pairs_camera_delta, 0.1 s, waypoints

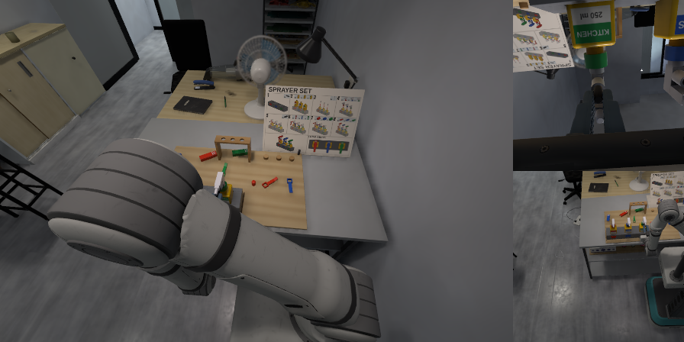R -123 84 620, 7 -78 62, -100 -6 4, 10. Base. Camera 1489, 0 -63 -78

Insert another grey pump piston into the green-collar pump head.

position x=+0 y=-3 z=+3 rotation rx=+0.0 ry=+0.2 rz=+0.7 grip=-1
